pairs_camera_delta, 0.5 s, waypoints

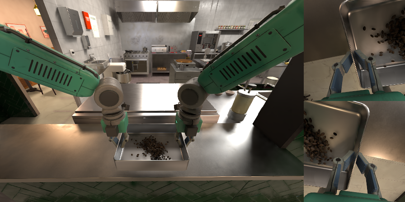R 118 163 424, -1 86 50, 100 0 1, 4. L -119 163 422, 0 86 51, 100 0 0, 4. Base. Head 0 30. Camera 1437, 0 -86 -51

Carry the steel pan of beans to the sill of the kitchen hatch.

R: position x=+0 y=-1 z=-1 rotation rx=+0.2 ry=-0.2 rz=+0.0 grip=-4 | L: position x=+2 y=+0 z=+0 rotation rx=-0.3 ry=+0.1 rz=+0.3 grip=-4 | base forward=+78 left=-2 turn_left=-0.2
